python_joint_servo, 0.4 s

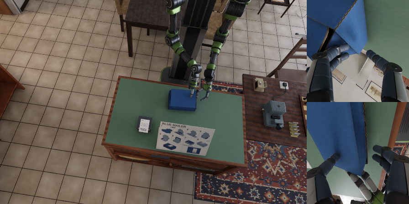R joints -42 2 89 -36 -56 -128, 474 48 116, 15 0 -99, -99 -2 -15, 76, tips 0 -51 145, 12 42 146, -12 42 146. L joints -9 -16 90 -32 -35 -43, 507 137 83, 72 -47 -52, 23 86 -46, 39, tips 0 28 145, 12 -28 146, -12 -28 146. Torso joints 789. Base. Camera 1424 -252 1797, -43 -1 -90, -13 99 5
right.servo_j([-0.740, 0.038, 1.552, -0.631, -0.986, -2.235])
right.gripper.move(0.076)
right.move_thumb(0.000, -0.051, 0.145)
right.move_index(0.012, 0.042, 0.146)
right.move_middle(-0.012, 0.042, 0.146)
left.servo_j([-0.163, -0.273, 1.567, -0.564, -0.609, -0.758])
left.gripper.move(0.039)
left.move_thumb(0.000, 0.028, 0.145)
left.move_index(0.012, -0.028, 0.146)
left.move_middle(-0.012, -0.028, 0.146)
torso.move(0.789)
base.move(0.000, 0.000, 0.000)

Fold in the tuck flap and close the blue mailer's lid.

right.servo_j([-0.738, 0.037, 1.534, -0.597, -0.996, -2.247])
right.gripper.move(0.059)
right.move_thumb(0.000, -0.035, 0.145)
right.move_middle(-0.012, 0.041, 0.146)
left.servo_j([-0.180, -0.265, 1.546, -0.612, -0.625, -0.720])
left.gripper.move(0.024)
left.move_index(0.012, -0.018, 0.145)
left.move_middle(-0.012, -0.028, 0.147)
torso.move(0.788)
